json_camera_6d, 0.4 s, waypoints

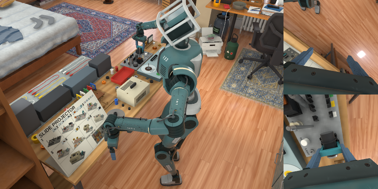R -13 -437 2197, 0 75 66, -85 -34 39, 60. L -141 286 1260, 1 74 67, -4 67 -74, 110. Base. Camera 1201, -1 -75 -67
{"right": {"position": [-0.013, -0.437, 2.197], "rotation": [-0.519, 0.569, -0.637, -0.854, -0.343, 0.391], "gripper": 0.060}, "left": {"position": [-0.141, 0.286, 1.260], "rotation": [0.999, 0.020, -0.035, -0.039, 0.669, -0.743], "gripper": 0.110}, "base": [0.000, 0.000, 0.000]}

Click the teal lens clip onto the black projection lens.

{"right": {"position": [-0.014, -0.427, 2.206], "rotation": [-0.511, 0.573, -0.641, -0.859, -0.337, 0.385], "gripper": 0.050}, "left": {"position": [-0.141, 0.286, 1.260], "rotation": [0.999, 0.020, -0.036, -0.040, 0.668, -0.743], "gripper": 0.110}, "base": [0.000, 0.000, 0.000]}
